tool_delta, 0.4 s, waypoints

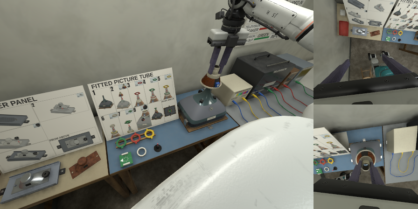R 266 310 514, 0 100 0, 100 0 8, 31. L -368 70 17, 0 100 0, 81 0 58, 128. Base. Head -36 46. Camera 615, 0 72 69, 100 0 0

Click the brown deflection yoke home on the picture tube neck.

R499500542500500502469 L500500500 B500500500 E501500
